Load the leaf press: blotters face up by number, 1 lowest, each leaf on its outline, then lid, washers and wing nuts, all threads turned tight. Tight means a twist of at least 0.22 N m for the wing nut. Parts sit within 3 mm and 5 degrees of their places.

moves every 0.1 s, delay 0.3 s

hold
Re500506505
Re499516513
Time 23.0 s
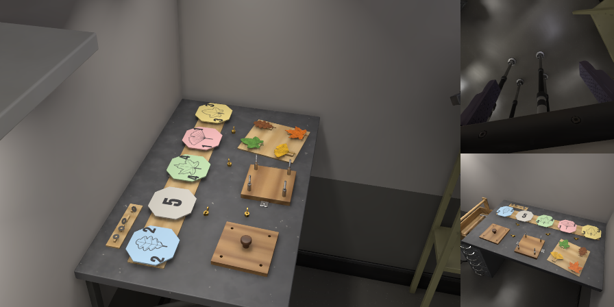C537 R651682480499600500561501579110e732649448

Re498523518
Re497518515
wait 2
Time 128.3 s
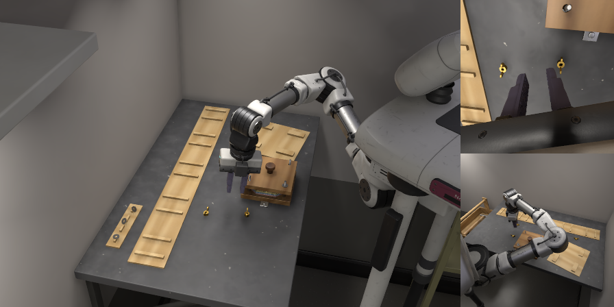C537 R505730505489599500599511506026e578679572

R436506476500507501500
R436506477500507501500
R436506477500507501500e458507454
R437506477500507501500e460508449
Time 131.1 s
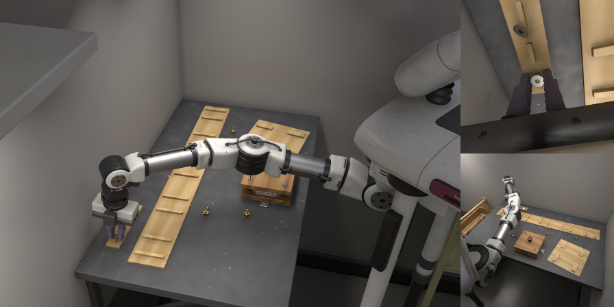C537 R428747477488599503597512478017e519697508

R501475500
R503460501e502478492
R506454503
R511459506
R517473509
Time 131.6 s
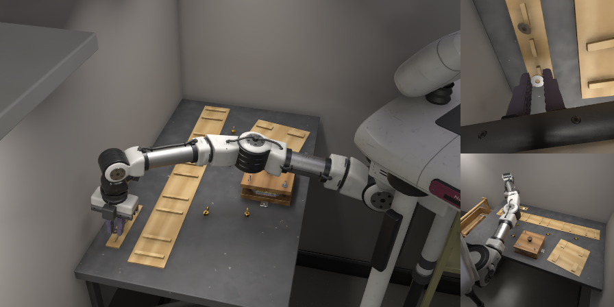C537 R428740477488599502597512478017e520695507

R528487516500499500500
R539495521e522488560
R549499527500499499500e530488564
R556500529500498499500e536490563
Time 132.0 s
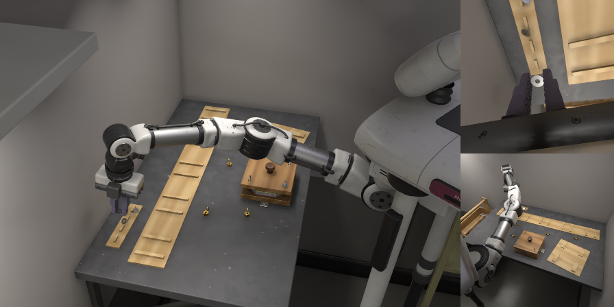C537 R434725480488599503597513478017e523686511

R558501531500498499500e540493559
R558501531e542494552
R558501531500499499500e545495547
R558501531500498499500e547498543
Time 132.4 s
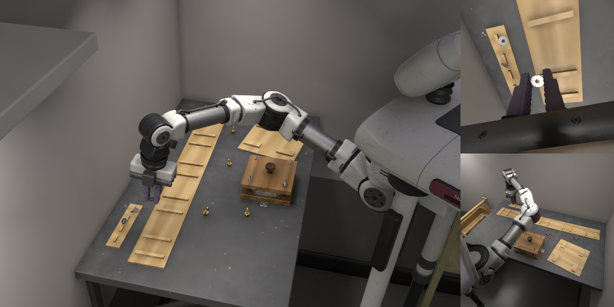C537 R456725492487599503597513481017e535681538

R558500531500498499500e550499539
R557500530500498499500e552501535
R557501530e554503531
R557501530500499499500e556506528
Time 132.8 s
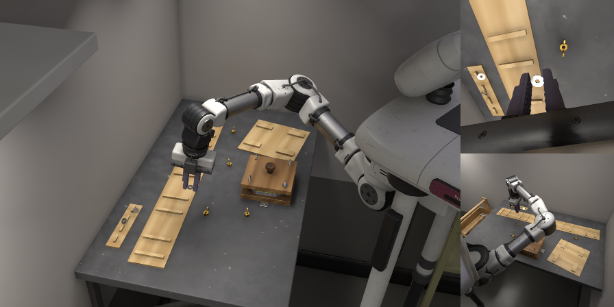C537 R480725505487599502598513483017e555679559

R555501529500498499500e556509524
R549501527e553509518
R536501520
R523500512
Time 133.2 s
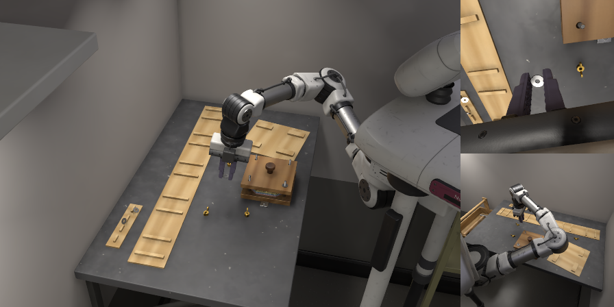C537 R505725518487599502598513485017e578680572

R512500506500499499500
R505500503
hold
hold
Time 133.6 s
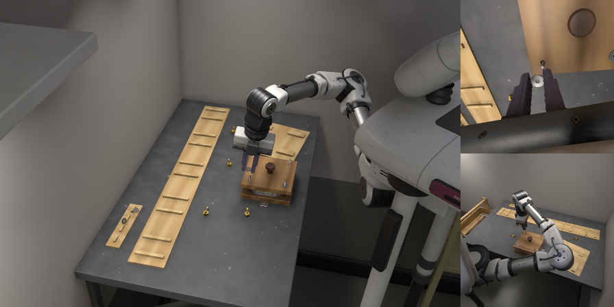C537 R519725525487599502598513486017e596683578

R500500500
hold
R500501501
R500506501
R500512501
R500513501
R500512500
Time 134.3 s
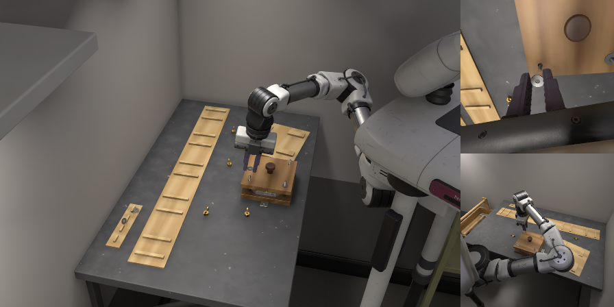C537 R519725525488599502598512487017e597684578

R500510500
R500508500
R500507500
R500506500
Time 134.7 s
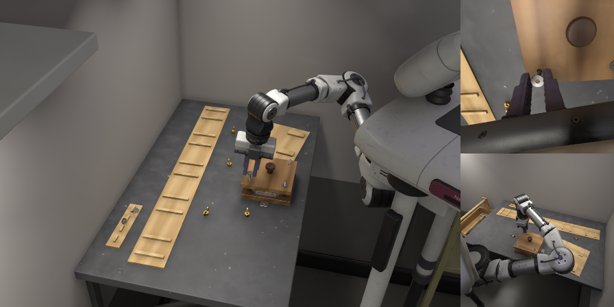C537 R519730526488599502598512487017e597686579

R500504500
R500502500500500500510
R500501500500500500509
hold
